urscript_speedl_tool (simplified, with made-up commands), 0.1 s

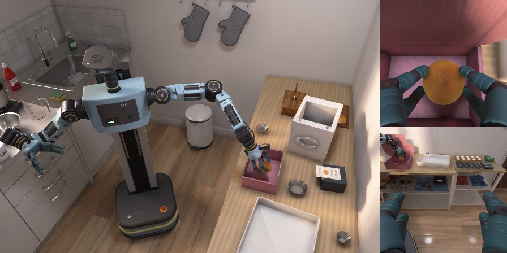R -682 943 920, 86 38 -35, -36 -4 -93, 112, tips 19 -66 131, 19 66 131, -19 66 131, -19 -66 131. L 302 1189 1043, 50 85 -19, -35 0 -94, 43, tips 19 30 131, 19 -29 131, -19 -36 131, -19 36 131. Base. Camera 1306, -4 65 76, 100 7 0

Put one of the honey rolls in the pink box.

right: speedl(in_tool([0.000, 0.000, 0.000, 0.00, 0.00, 0.00]), a=5)
right: rq_move(0)
right: set_thumb([0.000, 0.000, 0.000])
right: set_index([0.000, 0.000, 0.000])
right: set_middle([0.000, 0.000, 0.000])
right: set_ring([0.000, 0.000, 0.000])
left: speedl(in_tool([-0.010, 0.005, 0.065, 0.00, 0.00, 0.00]), a=5)
left: rq_move(190)
left: set_thumb([0.000, 0.000, 0.000])
left: set_index([0.000, 0.000, 0.000])
left: set_middle([0.000, 0.000, 0.000])
left: set_ring([0.000, 0.000, 0.000])
set_base([0.000, 0.000, 0.00])
